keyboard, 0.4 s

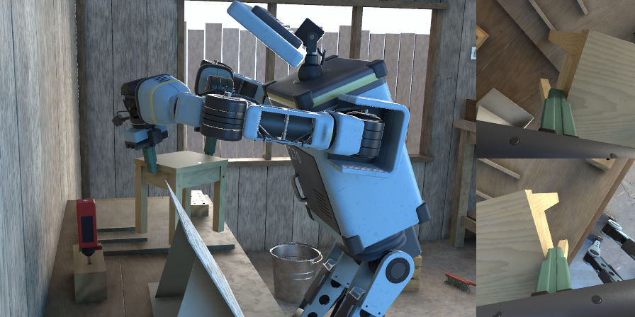R -80 360 1693, -14 98 -14, 64 19 75, 0. L -222 356 1525, 14 98 15, 63 -20 75, 0. Base. Camera 1405, 0 21 98, 100 -2 0

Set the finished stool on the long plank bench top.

R> d19 s49 e16 L> a18 s7 e16
